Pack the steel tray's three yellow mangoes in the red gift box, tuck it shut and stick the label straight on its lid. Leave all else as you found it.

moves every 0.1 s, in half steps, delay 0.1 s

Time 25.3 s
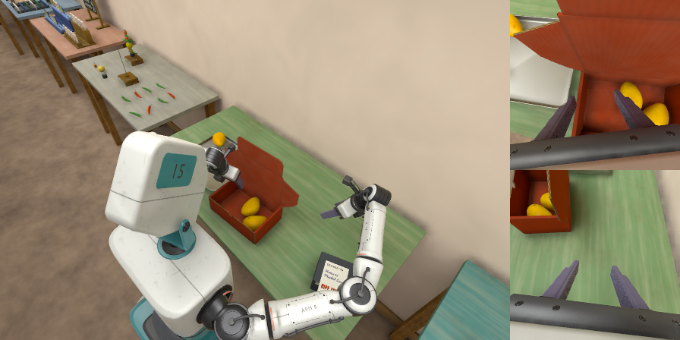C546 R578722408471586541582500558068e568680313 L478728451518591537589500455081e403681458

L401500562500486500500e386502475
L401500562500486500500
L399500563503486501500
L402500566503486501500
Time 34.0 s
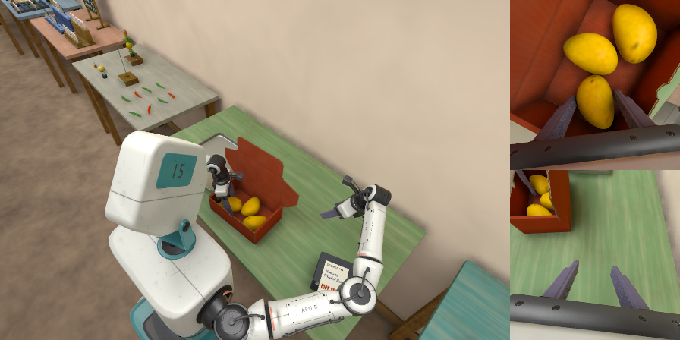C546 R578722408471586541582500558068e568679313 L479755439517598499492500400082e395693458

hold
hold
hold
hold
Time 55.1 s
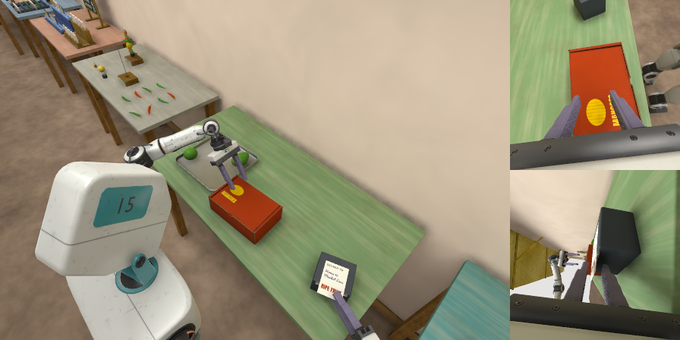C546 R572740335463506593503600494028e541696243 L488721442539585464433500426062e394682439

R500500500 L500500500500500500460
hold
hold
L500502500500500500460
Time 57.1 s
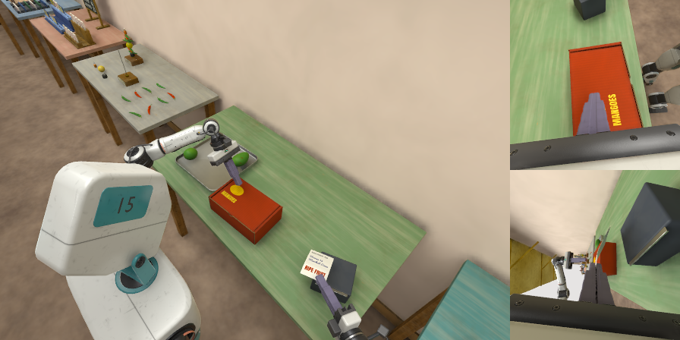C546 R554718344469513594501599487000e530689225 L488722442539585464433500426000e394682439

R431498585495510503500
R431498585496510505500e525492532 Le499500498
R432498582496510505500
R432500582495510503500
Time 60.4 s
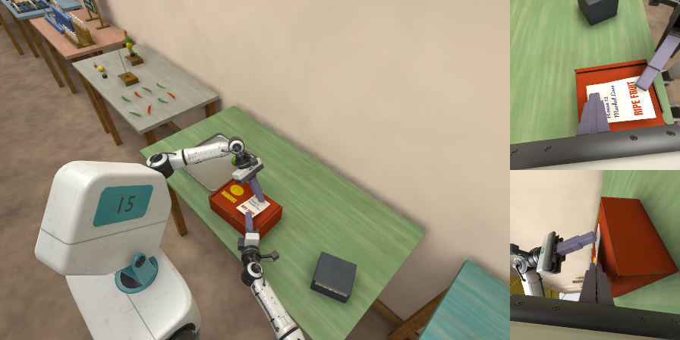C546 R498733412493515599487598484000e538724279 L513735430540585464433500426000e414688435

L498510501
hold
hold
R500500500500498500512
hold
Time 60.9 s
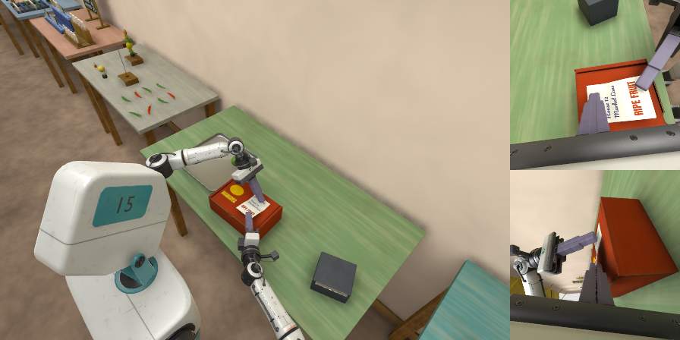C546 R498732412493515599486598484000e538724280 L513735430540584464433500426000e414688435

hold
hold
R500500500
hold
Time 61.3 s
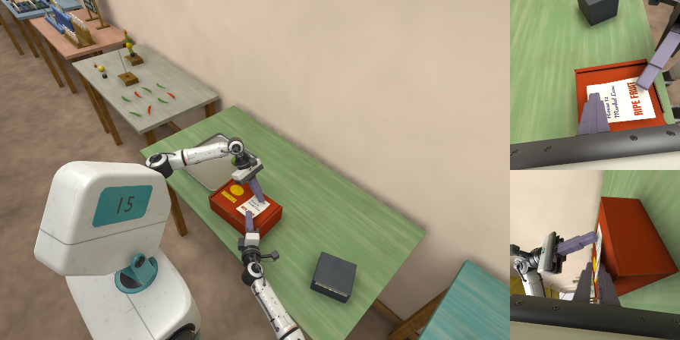C546 R498732412492515599487598484012e539723279 L513735430540584464433500426000e414688435

R503498487
R503494467
R510488450
R519484445501498502500
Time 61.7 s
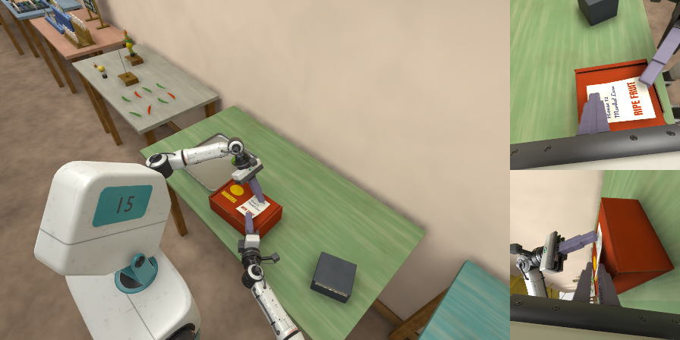C546 R498731407492515599487598484012e540722273 L513735430540584464433500426000e414688435

R530482444501494502500 L497500499
R543478444500490500500 L496484497
R550474443500486500500 L482478482
R551472441500486500500 L460488457
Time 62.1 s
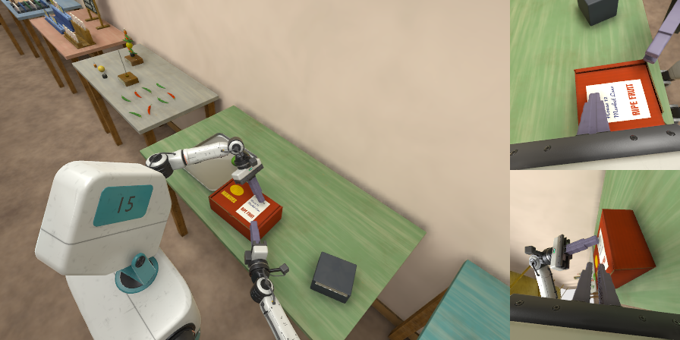C546 R505727396488515598487598484012e541714260 L512734430539585464433500426000e414687435

R551472441500488500500 L457504455
R551474441500488500500 L477514476500500500500
R551476442500486500500 L495518494e491500505
R551476442500486500500 L502520499
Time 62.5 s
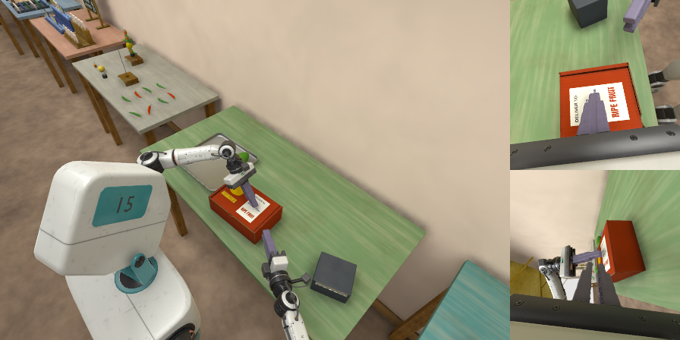C546 R518720381477515596489598483012e540695241 L505734422540585465433500425000e405687437

R551474441500488500500 L500514500
R551474441500488500500
R540482455500490500500 L499500498
R517492480 L496484497
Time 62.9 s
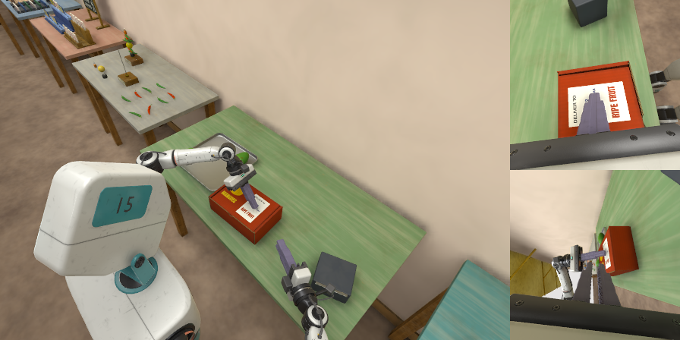C546 R528715369470514594490598482012e536689233 L505735422540585465433501425000e404687438

L484478481
L460488457
R498500501 L459504456
L479514477
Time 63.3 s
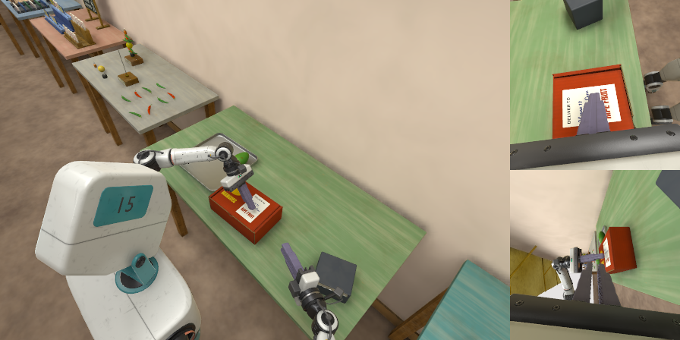C546 R530714366468514593490598482012e535689232 L501733417539585465433500426000e400686438

L495518494
L500520500
L500514500
L500510500
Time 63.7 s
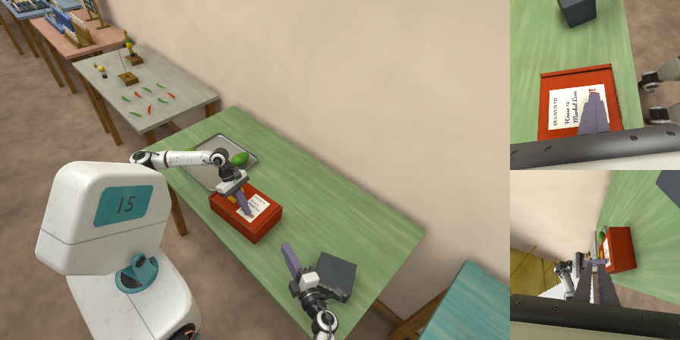C546 R530714366468514594490598482012e535689232 L498736414540585465433500426000e397688439

L500498500
L500476500
L500464500
hold
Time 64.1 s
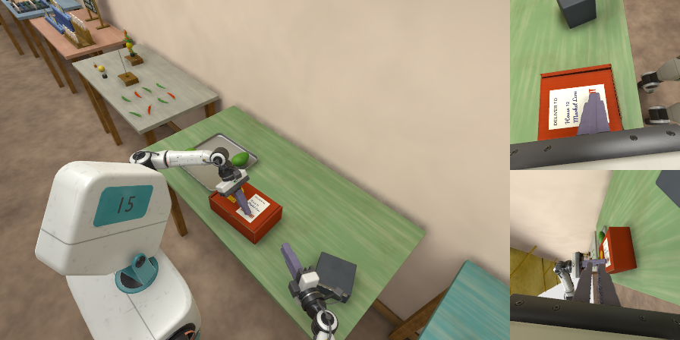C546 R530714366468514593490598482012e535689232 L498732414540585464433500426000e397686439

hold
L500500500
hold
hold
hold
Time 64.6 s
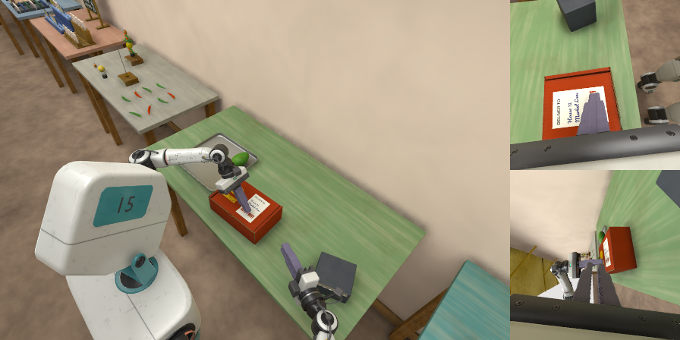C546 R530714366468514594490598482012e535689232 L498731414539585464433500426000e397686439

hold
R500498500
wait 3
R500500500500500500538 L473482514500500500540
L446462525500500500540
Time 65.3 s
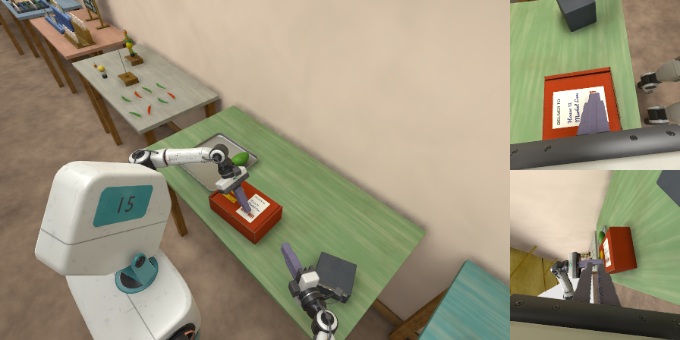C546 R530714366468514593490598482012e535689232 L498731414539585464433500426000e397686439

R498500501 L435454531500500500540
L437456530500500500540
L439456529500500500540e447482498
L436458528498502501523e451482496
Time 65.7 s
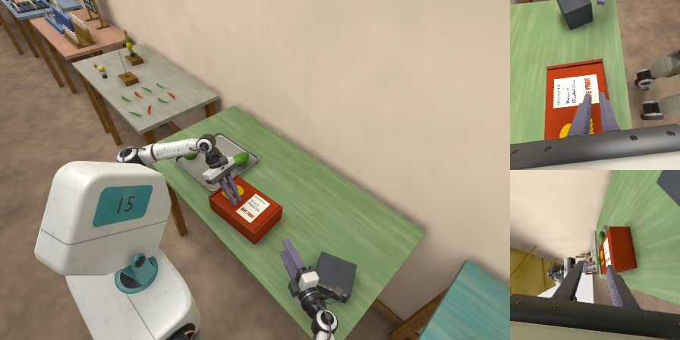C546 R530714366468514593490598482050e535689232 L485722421540585465434500425027e386683439

L436458528
L442460527
L464476518501500502500
L489492505
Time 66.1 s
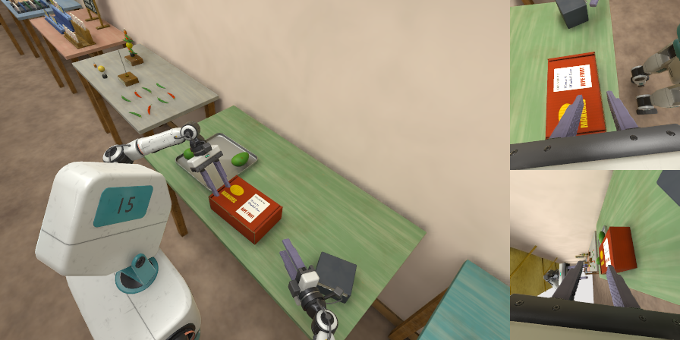C546 R530714366468514593490598482050e535689232 L471712427540584464433500426050e375681438

hold
hold
hold
hold
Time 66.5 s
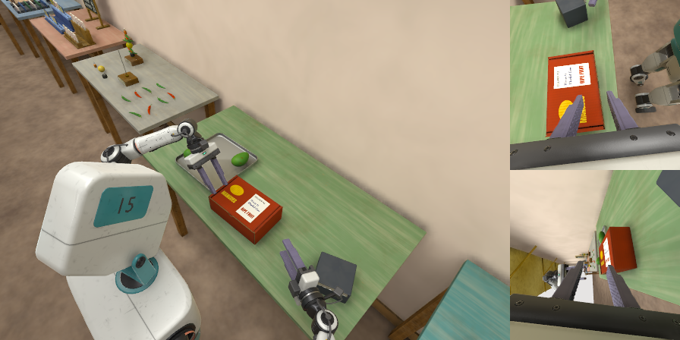C546 R530714366468514593490598482050e535689232 L470711427539585464433500426050e374680438

hold
hold
hold
hold
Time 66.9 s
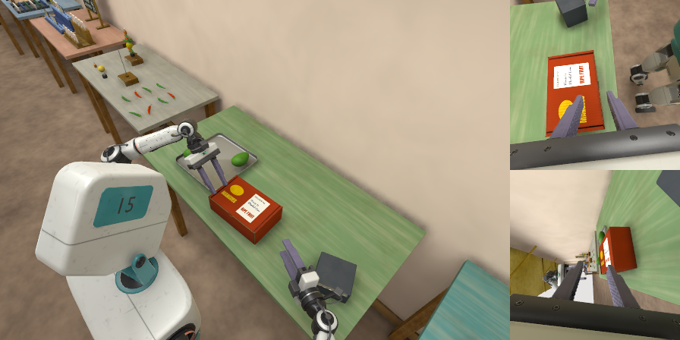C546 R530714366468514593490598482050e535689232 L470711427539585464433500426050e374680438

hold
hold
hold
hold
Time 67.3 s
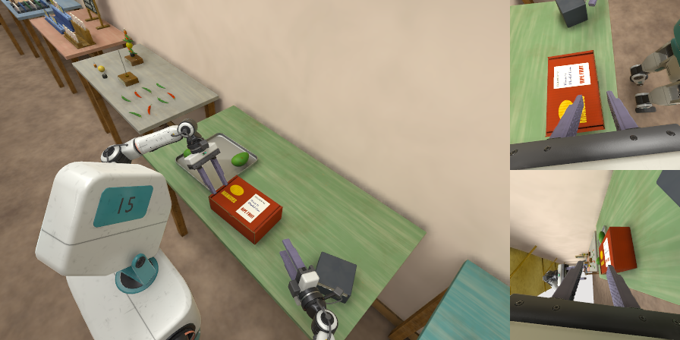C546 R530714366468514593490598482050e535689232 L470711427539585464433500426050e374680438

done
